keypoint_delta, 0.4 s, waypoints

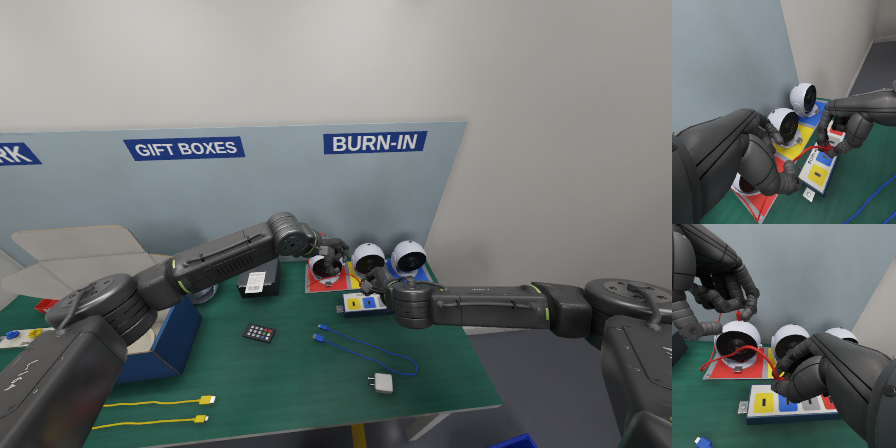R 75 511 362, -50 84 22, 32 -5 94, 2, tips 13 31 104, 20 45 105, 4 45 105, -9 36 47, -18 35 43. L 15 458 386, 33 93 -19, -49 0 -87, 15, tips 14 -20 91, 14 -59 91, 5 -37 62, -8 -34 55, -18 -33 50. Base. Camera 1461, 0 63 78, 100 0 0

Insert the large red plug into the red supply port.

R550529485460453545460451535t502515494i498492497m500492496r501499501l500500500 L491482508508496500504496492t501501500i499500500m500500499l500500500 B500500500
